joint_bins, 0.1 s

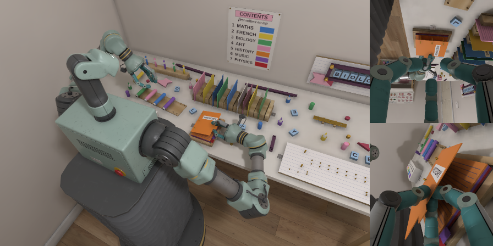R joints 1 48 -15 101 -71 68 -109, 406 -197 69, 25 95 -16, 2 -17 -98, 0, tips 0 -10 146, 6 4 146, -6 4 146. L joints 67 45 -40 131 -115 110 83, 381 107 272, 6 -57 -82, 82 50 -29, 29, tips 0 23 147, 19 -11 147, -20 -11 147. Torso joints 365. Base. Camera -271 -497 996, 52 37 -77, 46 -88 -10

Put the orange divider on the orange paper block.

128 128 128 127 128 128 127 0 128 128 128 128 128 128 128 128 128 128 128 128 128 128 128 128 53 128 128 128 128 128 128 128 128 128 128 128 128 128
